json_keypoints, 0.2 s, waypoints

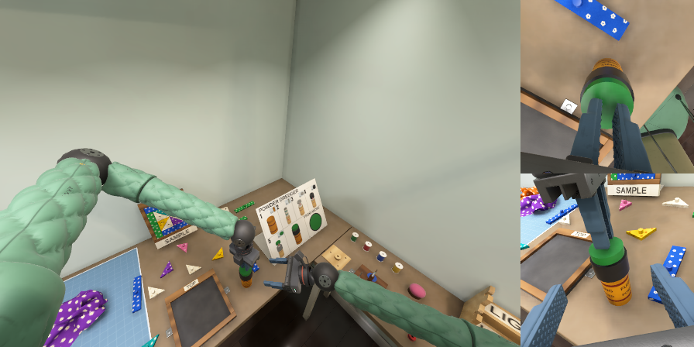R 511 6 947, 16 93 -34, 98 -18 0, 80. L 529 108 937, 0 0 -100, -48 -88 0, 12. Base. Camera 151 8 1645, 83 8 -55, 10 -100 0
{"right": {"points": [491.4, -105.2, 987.6, 462.0, 14.6, 946.7, 560.2, -2.9, 946.5]}, "left": {"points": [529.5, 107.6, 1057.0, 521.6, 93.7, 937.0, 537.0, 122.1, 937.0]}, "base": [0.0, 0.0, 0.000]}

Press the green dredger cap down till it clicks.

{"right": {"points": [491.5, -105.3, 987.5, 462.1, 14.5, 946.5, 560.3, -3.0, 946.3]}, "left": {"points": [529.6, 107.7, 1056.9, 521.7, 93.7, 936.9, 537.0, 122.1, 936.9]}}
